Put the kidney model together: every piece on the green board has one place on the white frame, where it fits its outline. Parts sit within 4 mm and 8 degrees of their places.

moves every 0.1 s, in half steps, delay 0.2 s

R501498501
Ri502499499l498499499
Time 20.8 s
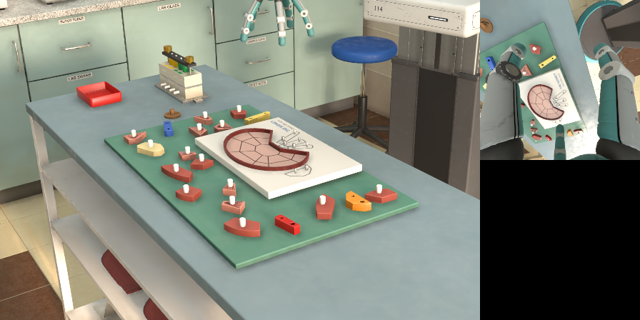C524 R519617712500600500569500427158t500410647i585472647m553573647r447573647l415472647e594490738

Ri510497495l490497495
Ri519494489l481494489
Ri518494489l482494489
Ri516495489l484495489
Ri512496491l488496491
hold
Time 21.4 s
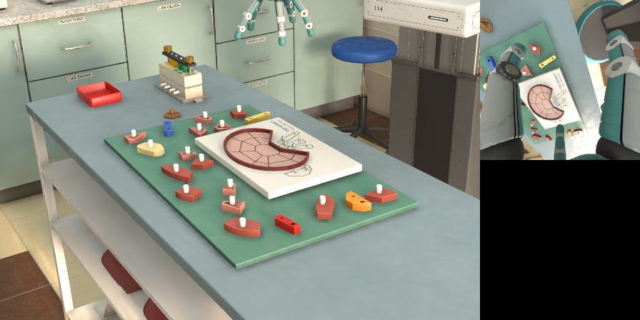C524 R519617712500600500569500427158t500410647i603466637m553573647r447573647l397466637e594490738

hold
hold
R500502503t500504500m498497500r502497500
Rt500507500m496494500r504494500
R501502501t500510500m494492500r506492500
Rt500510500m494492500r506492500
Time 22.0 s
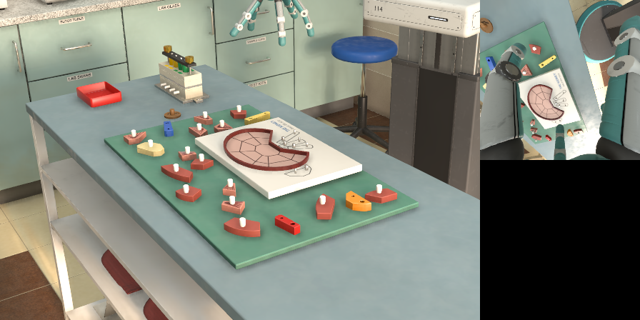C524 R519617712500600500569500427158t500411647i613463629m552572647r448572647l387463629e593490738

Rt500509500m494492500r506492500
Rt500507500m494491500r506491500
Rt500505500m494491500r506491500
Rt500505500m494491500r506491500
R501496504t500506500m493491500r507491500
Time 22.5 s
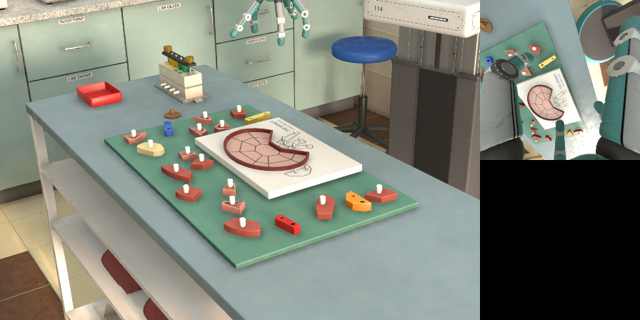C524 R519618712500600500569500427131t500426647i613463629m543559647r457559647l387463629e593490738

Rt500507500m493491500r507491500
Rt500508500m493491500r507491500
Rt500508500m493491500r507491500
Rt500508500m493491500r507491500
Rt500508500m493491500r507491500
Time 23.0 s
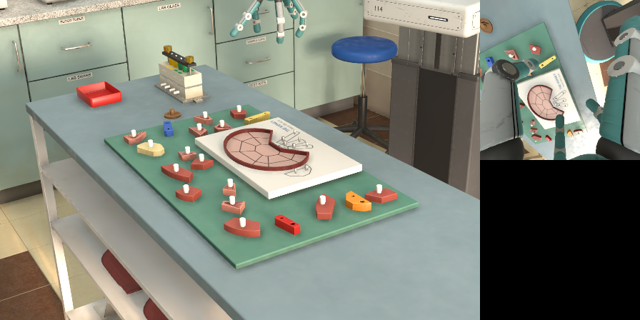C524 R519617712500600500569500427102t500436647i613463629m533546647r467546647l387463629e594490738

Rt500509500m493490500r507490500
Rt500510500m497495500r503495500 B501502497
Rt500510500m497495500r503495500 B506512487
Rt500511500 B513525472
Rt500506500 B520537459
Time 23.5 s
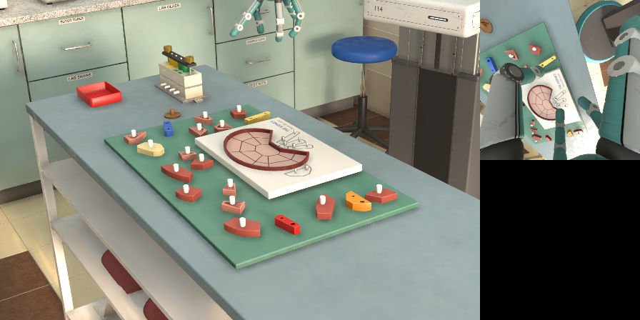C524 R519617712500600500568500427072t500449647i613463629m524533647r476533647l387463629e594490738

Rt500506500 B524544451
Rt500503499m498498499r502498499 B524546450
Rt500507498i498501502m496495498r504495498l502501502 B521540455
Rt500502500i500501500m500500499r500500499l500501500 B516529466
Ri500500499m501501500r499501500l500500499 B508515482
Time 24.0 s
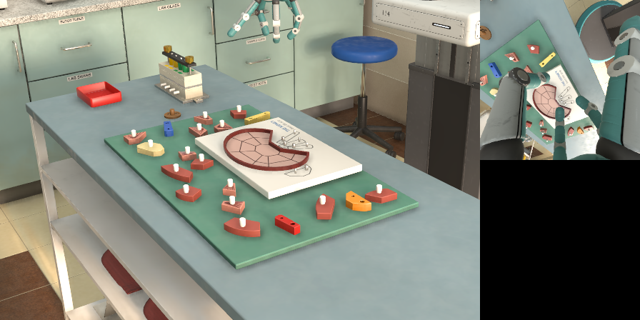C524 R519617707500600500557500418060t500460647i613463629m522530647r478530647l387463629e596490721

Ri501499499l499499499
Ri501499499l499499499
hold
hold
hold
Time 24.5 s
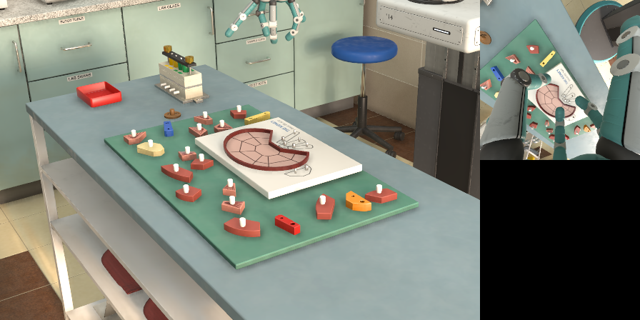C524 R519617706500600500551500414058t500462647i613463629m522530646r478530646l387463629e597490715

Ri502500498l498500498
hold
hold
R501500501i503499497l497499497
R501510501e500512500
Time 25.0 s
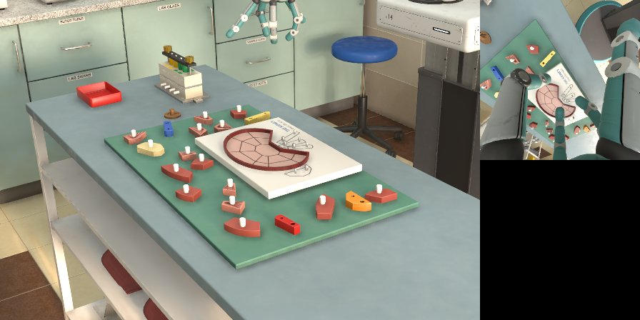C524 R519617706500600500551500414058t500462647i611464631m522530646r478530646l389464631e597490715

R501526501e500528500
R501540501i502499498l498499498e497540500
R501548501e496542499
R501548501e496542499
R501540501i500500499l500500499e500540500
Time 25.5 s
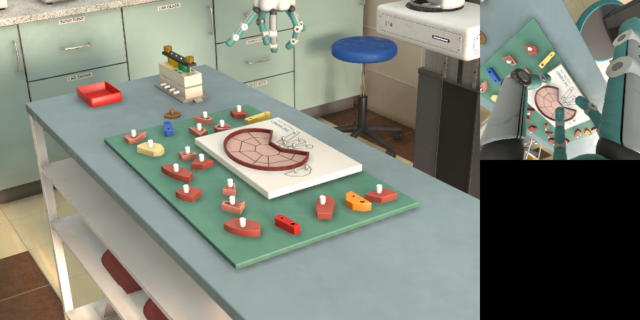C524 R519625706500600500551500414058t500462647i612464630m522530646r478530646l388464630e596495715

R501524501e510538501
hold
Ri503499497l497499497
Ri504499496l496499496
hold
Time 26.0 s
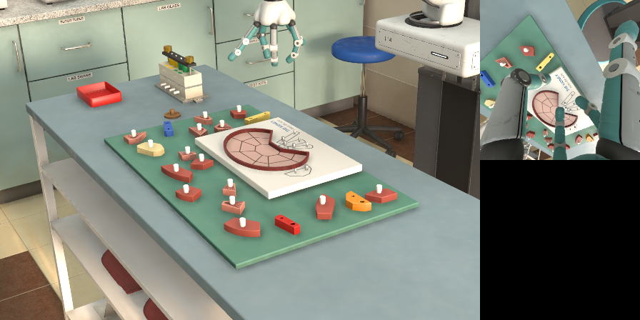C524 R519632706500600500551500414058t500462647i609465632m522530646r478530646l391465632e597505715

hold
R492500500500508500500t500503500i503499497m499499501r501499501l497499497
R476500499500520500500t500506500m497496501r503496501
R452500495500536500500m497496500r503496500
R432500492500554500500t500506500m497495500r503495500
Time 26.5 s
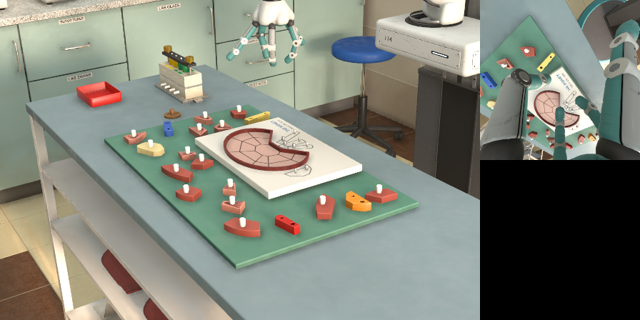C524 R517632706500600500547500412056t500464647i610464632m521529647r479529647l390464632e596505715

R414500488500570500500t500505500m496495500r504495500
R399498485499580501500t500504499i502499498m497497499r503497499l498499498
R395500484499584501500t500512494i499500500m493490495r507490495l501500500
R395504487501586501500t500503499i502499498m498498499r502498499l498499498
R395522487501586501500t500507498i501500499m496494498r504494498l500500499
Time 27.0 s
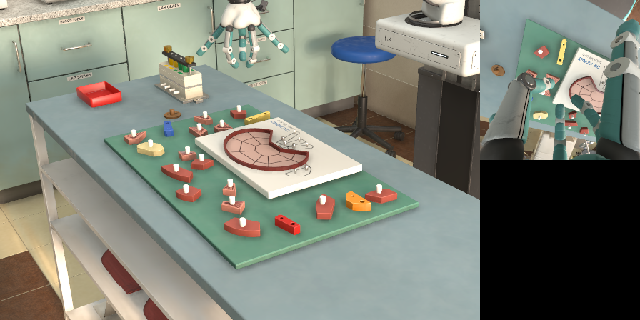C524 R494632702501600500488500401040t500472646i611464631m516523646r484523646l389464631e580512713

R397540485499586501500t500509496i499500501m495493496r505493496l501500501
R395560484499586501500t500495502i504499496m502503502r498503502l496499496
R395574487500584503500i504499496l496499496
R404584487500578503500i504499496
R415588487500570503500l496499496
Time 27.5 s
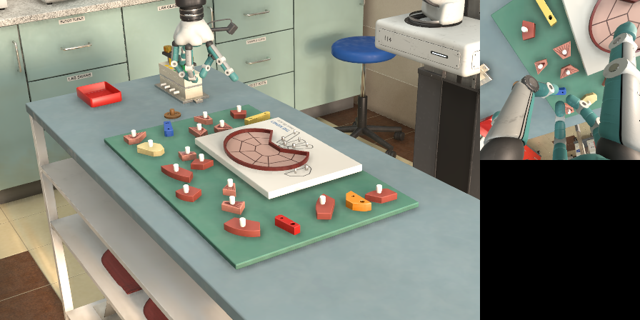C524 R465643698501600500419501441026t500479644i609465633m512517644r488517644l392465633e557530710

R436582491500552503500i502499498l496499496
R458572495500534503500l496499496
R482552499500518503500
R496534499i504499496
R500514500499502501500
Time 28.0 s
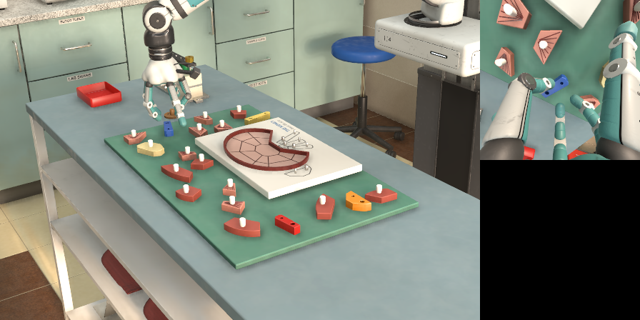C524 R446665695501600500401501488038t500473646i609465633m516522647r484522647l392465633e539560707

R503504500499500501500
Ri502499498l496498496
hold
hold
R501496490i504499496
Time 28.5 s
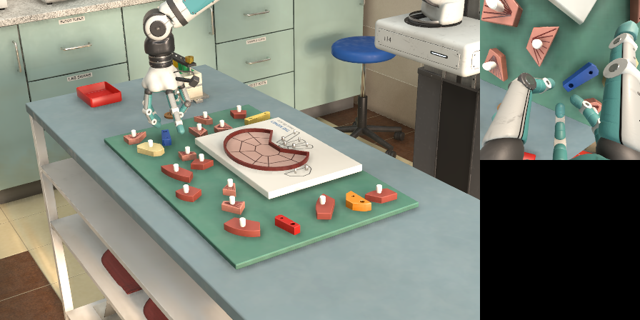C524 R446668695500600500401500489038t500473646i609465633m516522647r484522647l392465633e538563707

R503496477
R504496459l496499496
R502494449500502500500
R502494455
R504496470
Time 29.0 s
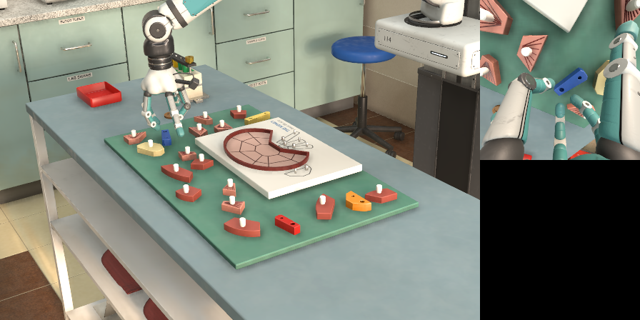C524 R446668689500600500401500489038t500473646i610465632m516522647r484522647l391464633e538564705

R503498486
hold
hold
hold
hold
R503496497499498501500
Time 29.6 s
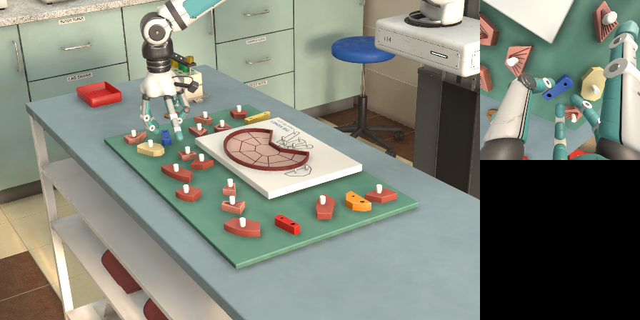C524 R446668683500600500401500490038t500473646i610465632m516522647r484522647l391465633e538565701

R503496494
R501496493497498500500
R503498494497498500500
R503498497
hold
hold
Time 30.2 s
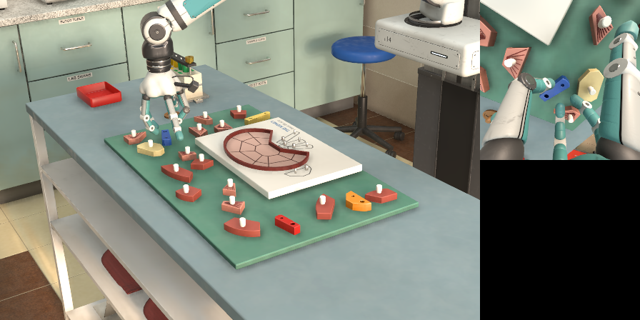C524 R446667681500600498401500488038t500473646i610465632m516522647r484522647l391465633e539565701

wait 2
R503504500
R503512500t500501500m499498500r501499500
R503518500t500504500m497496500r503496500
R503520500
R500516500t500504500m497496500r503496500
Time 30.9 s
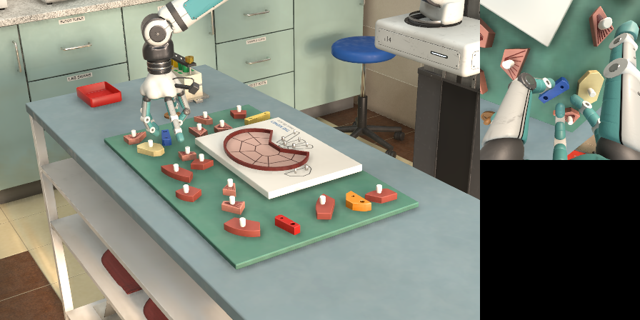C524 R446669681500600498401500488037t500473646i610465632m515522647r484522647l391465633e538565701

R500512500t500504500m497496500r503496500
R503508500t500504500m498497500r502497500
Rt500502499i503499497m499498499r501498499l497499497
R501498501t500505497i500500499m497496497r503496497l499500499
Ri497501502l502501502
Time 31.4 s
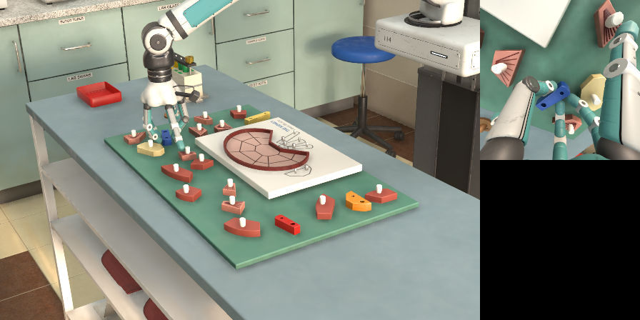C524 R446673681500600498401500488024t500479646i610465632m512516647r488516647l391465633e538568701

Ri496501503l504501503
Ri497501502r501497499l504501503
Ri499500501m499497499
Rl505502503
R503492500
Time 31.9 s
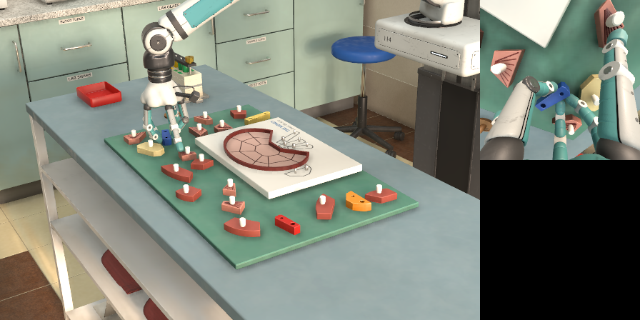C524 R446674681500600498401500488022t500480645i602467639m510515646r490515646l395466636e538569701

R503478500t500504499i501500499m499496499l505502504
R503462500l506502504
R506450500500498500500
R518450498500490500500i498500501l501500500
R540460494500476500500t500505498i496501502l500500499
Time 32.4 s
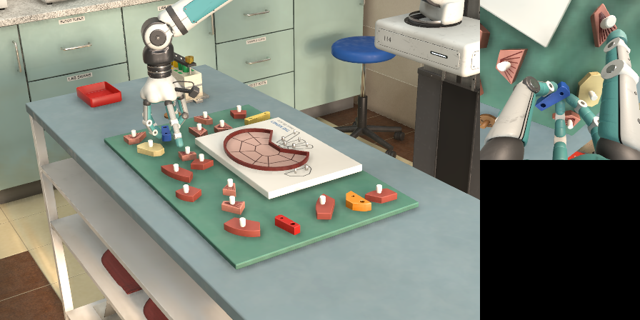C524 R446669681500600498401499488022t500480646i602467639m510515646r490515646l401468641e538566701

R565472485501460501500m499496498l501500500
R589486478501442501500i496501502l503501501
R609496475501430501500i495501503
R617498475501424501500
R621498474501422501500
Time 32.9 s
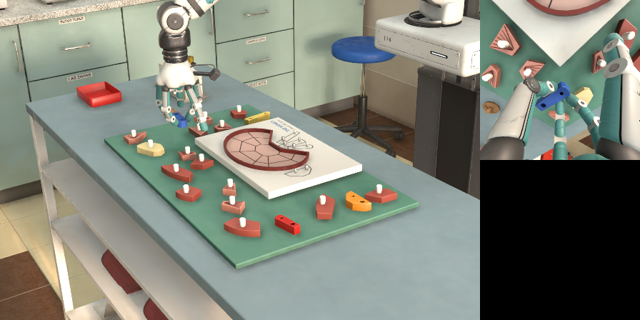C524 R460661677499600498409498459022t500480646i597468641m510515646r490515646l405469642e546547699

R623498475503420500500
R624498474503420500500
R623500472501420499500
R621500474501422499500
R619498474503422500500
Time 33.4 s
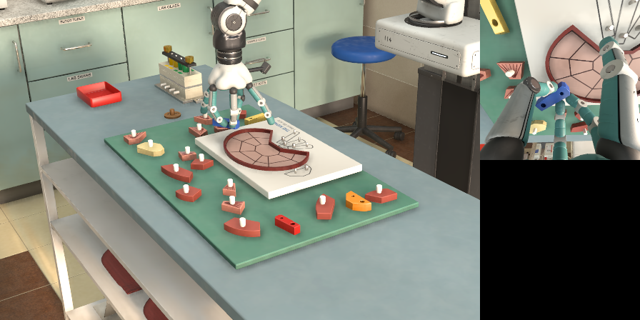C524 R492661670498600499462498408022t500480646i593469643m510515646r490515646l407470643e563527696

R610498476503428500500
R595502481501438499500
R569506487501454499500
R544512493500470500500
R523514497499486499500
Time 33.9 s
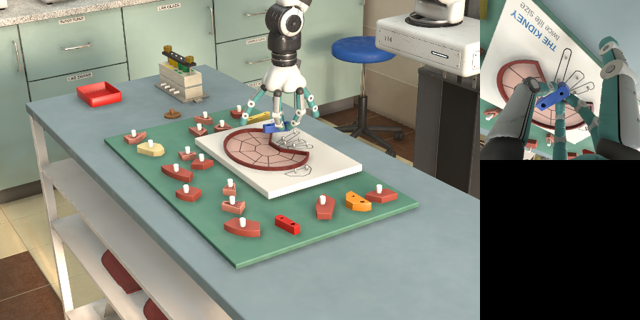C524 R523661663498600500530501405022t500480646i593469643m510515646r490515646l407470643e578517693

R508510500500496497500
R501506501
Rt500505497r500496499
hold
R500498503499500501500
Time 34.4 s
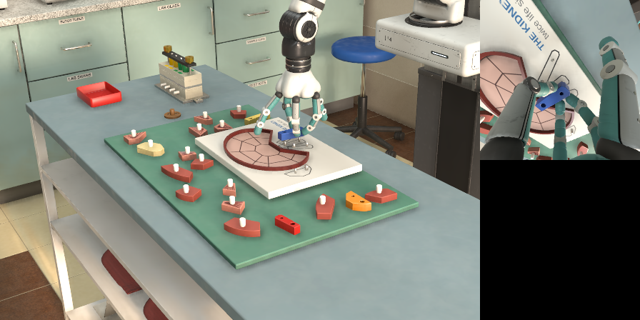C524 R529664661498600500544501410022t500480646i593469643m511515646r490515646l407470643e579517691

hold
hold
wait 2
R503498506499500501500
R504502507497498503500
R503506506m500496499r500497499
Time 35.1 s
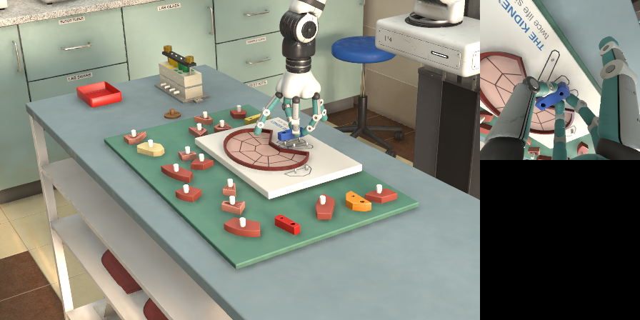C524 R529664661498600500544501410022t500480646i593469643m510515646r489515646l407470643e579517691

R500508503
R500508503
R500508503
R500508503
R501508501
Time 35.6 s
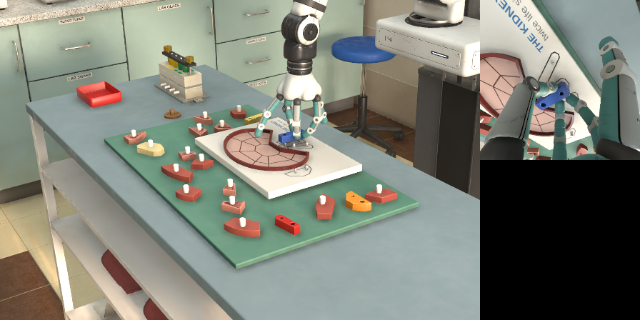C524 R529666662497600499544500410022t500480646i593469643m511515646r489515646l407470643e578517691

R501506501
R500504503
R500502503
hold
R501500501
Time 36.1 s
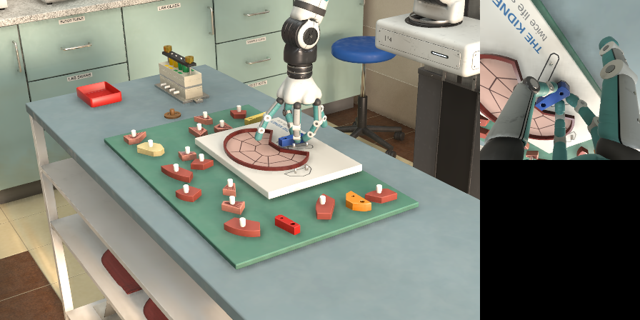C524 R529668662497600499544500410022t500480646i593469643m511515646r489515646l407470643e577519690

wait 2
Rt500504498m500497499r501498499
R500502503t500501500m500499500r500499500
Rt500499500m500501500r499500500
Rm501501500r499501500
Rt500499500
Rt500499500m501501500r499501500
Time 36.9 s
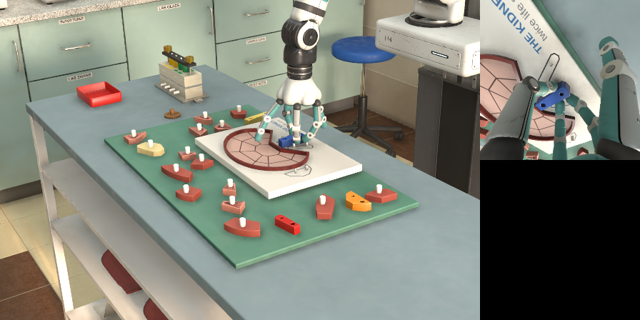C524 R529669662497600499544500410023t500479646i593469643m511516647r489515646l407470643e576519690

Rt500497500m502502500r498503500
Rt500496500m503503500r497503500
R501486501i507498496m504504500r497504500l493498496
R501470501t500499500i513496492m502502500r498502500l489496493
R501454501i513496491m501502500r499502500l488496492
R501446501i509497493l490497493
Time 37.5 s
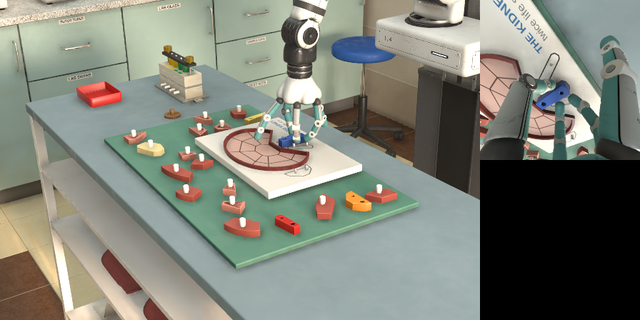C524 R529667662497600499544500410033t500474646i597468642m514519646r486519646l404469641e577518690

R498456487500492500500l493498495
R495474468501480499500i505499496l494498496
R490488436503464500500l495498496
R485496407503450500500
R482498384503438500500i504499496
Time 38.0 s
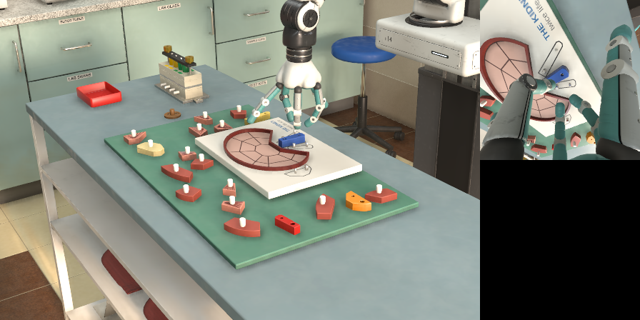C524 R529657656497600499554501416034t500474646i607465635m515520646r485520646l390464631e583514693

R482498373504432501500i504499496l498499498
R482498370504430501500
R481498369503430500500
R479498370503430497500l499500499
R481498371503430497500
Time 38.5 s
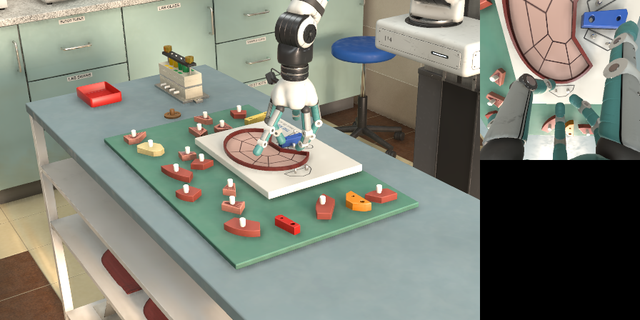C524 R523657623497600502593504463034t500474646i610465632m515520646r485521646l387463629e579524677

R479498376503432500500
R481498380503434500500
R484504394501442499500
R485512410499450499500
R487518422499456499500
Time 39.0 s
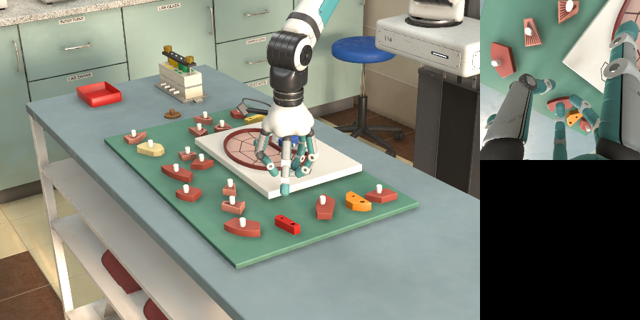C524 R518657588497600505596501526034t500474646i610465632m515520646r485521646l387463629e575544658

R490528439500466500500
R494536455500476500500
R496532476500486500500
R497522494
R500510503
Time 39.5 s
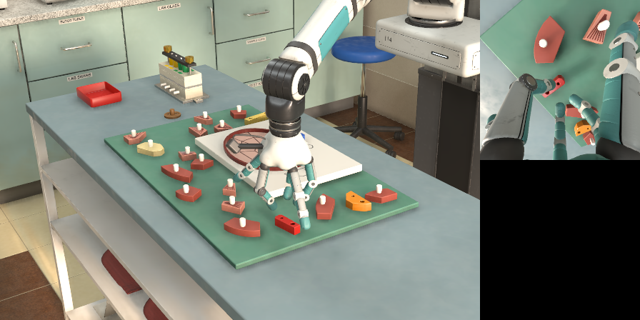C524 R515665570497600505582499557034t500474646i610465632m515520646r485521646l387463629e573569647

hold
hold
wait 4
R500496506
hold
hold
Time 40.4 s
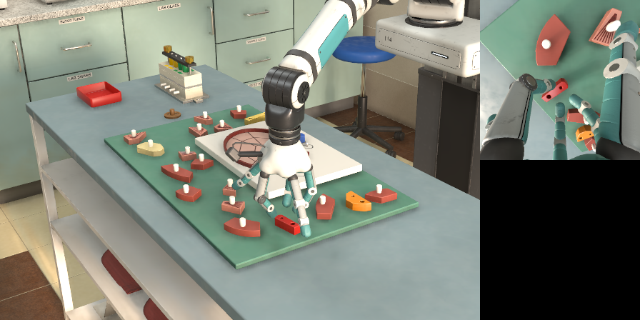C524 R515668569497600505582500557034t500474646i610465632m515520646r485521646l387463629e572573646

hold
R501504504
R504512504t500501500m499499500r500499500
R504518504t500504500m497496500r502496500
R503520503
R500516503t500504500m497496500r503497500
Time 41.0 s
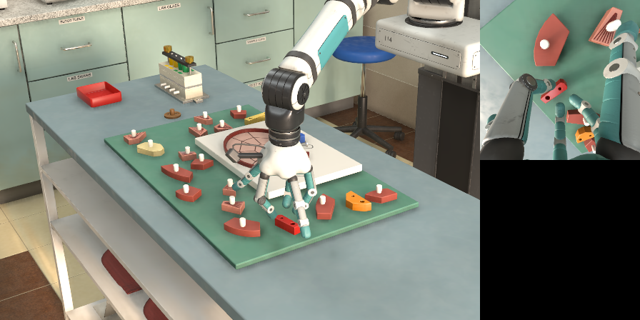C524 R515669570497600505582500557034t500475646i610465632m515520646r485520646l387463629e572573646

R500512503t500504500m497496500r503497500
R501506504t500504500r503497500
R501502504t500501500i503499497r501499500
Rt500504498i501499499m497496498r502496498l503501503
Rt500505498i498500502r502496498l506502505
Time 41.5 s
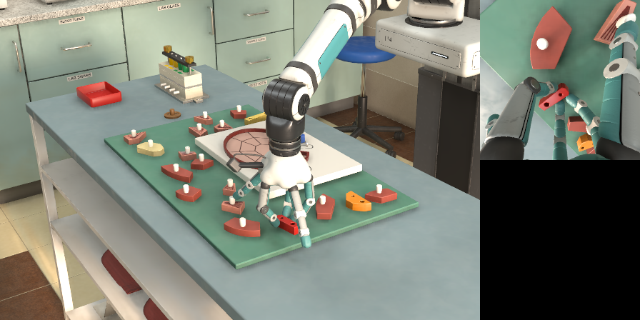C524 R515674570497600505582500557022t500481646i610465632m511515647r489516647l387463629e572576646

Rt500505498i496501504m497496498r503496498l506502505
Ri494502505m498496498l506502505
Rl506502505
R501484504i497501502r501497499l506502505
R501468504l506502504
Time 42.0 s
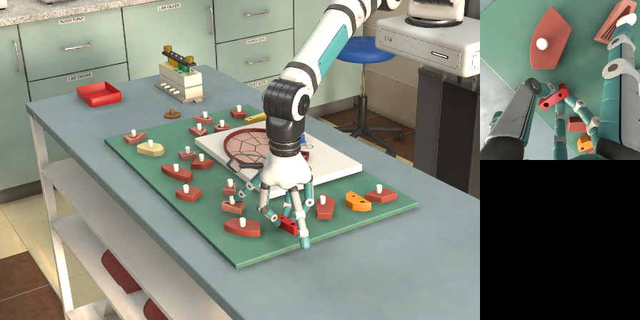C524 R515674570497600505582500557018t500482646i606466636m509514646r490514646l393465634e572576646

R503450506499502501500
R503442511499506501500
R507450530499520499500i503499498m499496498l504501502
R512466554499536499500l505502503
R515480576497554500500
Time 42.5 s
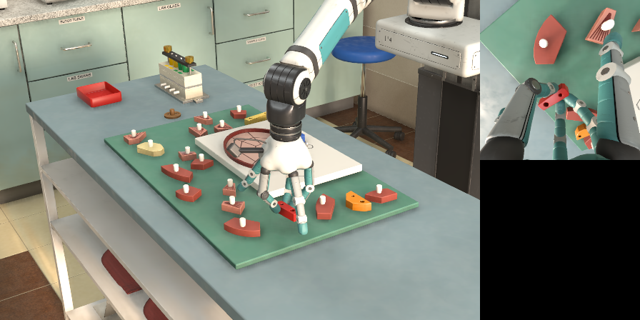C524 R515665571496600504583501556018t500482646i599468641m509514646r490514646l401468640e573568647

R518492593497566500500
R524498607499576499500
R526498619499584499500
R526498624499588499500
R525498626500588497500
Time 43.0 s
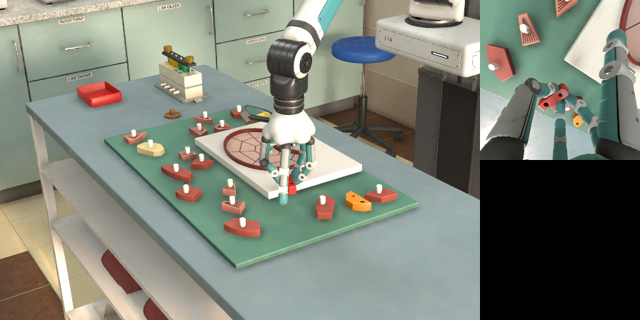C524 R520661592499600503600501505018t500482646i602467638m509513646r490514646l405470643e575544658

R526498624500588497500
R526498624500588497500
R526498624501588496500
R526500624504588496500
R524500610504580496500
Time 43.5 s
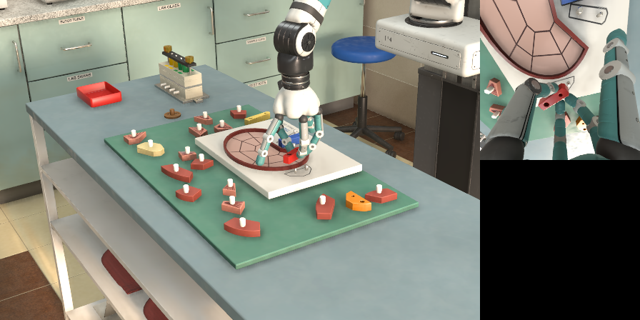C524 R527660625502600500570499429018t500482646i602467638m509513646r490514646l406470643e578526675

R519500595503568497500
R513504566501548499500
R509510540501528499500t500505498m500496499r500497499l501500500
R504512521501512499500
R501510507501504499500
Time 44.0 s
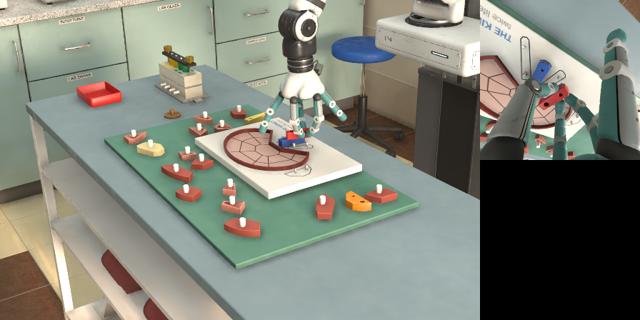C524 R532661652505600499509499400018t500482646i602467638m509513646r490514646l406470643e580517688

R501504501
hold
R500498503
hold
hold
hold
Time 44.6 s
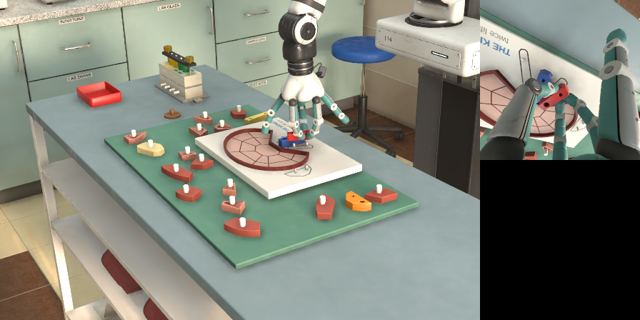C524 R533664655506600500503500400018t500482646i602467638m510513647r490514646l407470643e579518688

hold
hold
R501500501
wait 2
R501502501500498503500
R503506500
R503510500
R501510501499500501500
